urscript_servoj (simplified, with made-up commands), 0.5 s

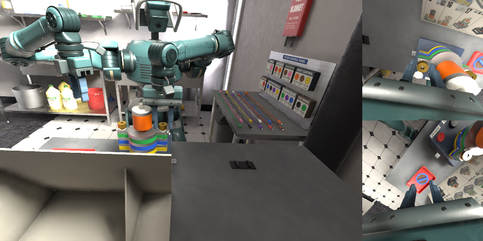R joints 111 68 -85 115 -72 108 -79, 371 -302 1060, 0 0 -100, 78 63 0, 34. L joints 111 -3 -106 64 -64 84 46, 496 -64 993, 1 0 -100, -29 -96 0, 34. Torso joints 342. Base. Camera 968 -168 1253, -84 29 -45, 31 95 5
right: servoj([1.9396, 1.1841, -1.4860, 2.0079, -1.2542, 1.8899, -1.3715])
right: rq_move(177)
left: servoj([1.9343, -0.0508, -1.8578, 1.1158, -1.1145, 1.4675, 0.8008])
left: rq_move(176)
set_torso([0.342])
set_base([0.000, 0.000, 0.0000])

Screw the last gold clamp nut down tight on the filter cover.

left: servoj([1.9159, -0.0632, -1.8600, 1.0407, -1.1201, 1.4819, 0.7413])
set_base([0.000, 0.000, -0.0002])
